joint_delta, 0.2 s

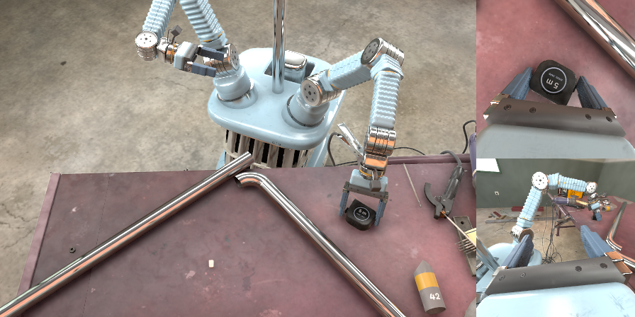R joints -17 -7 -11 112 59 88 64, 331 -69 192, -18 97 -16, 95 22 24, 94. L joints 59 16 48 81 152 -51 -7, 575 482 22, 54 5 -84, 9 -100 0, 88. Torso joints 251. Camera 1308 509 1202, -53 -29 -80, -42 91 -5

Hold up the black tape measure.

L504497501507502511499497
